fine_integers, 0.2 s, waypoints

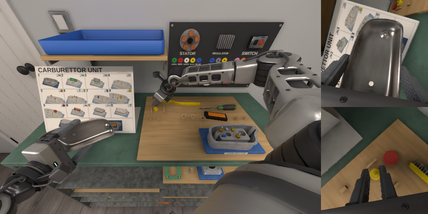R 539 -294 66, 48 19 -86, 43 -90 5, 18. L 446 45 135, 71 -68 -20, -25 3 -97, 89. Base. Head -33 40. Camera 111 -46 449, 64 -42 -64, -54 -84 0
53902,-29380,6623,-28770,-6723,-8165,1829,44592,4493,13503,-10027,19205,-16697,8898,0,0,0,-5751,6979

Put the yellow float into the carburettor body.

54057,-29311,5809,-29113,-6921,-6374,1829,44591,4502,13534,-10016,19187,-16707,7905,4,-1,0,-5746,6976
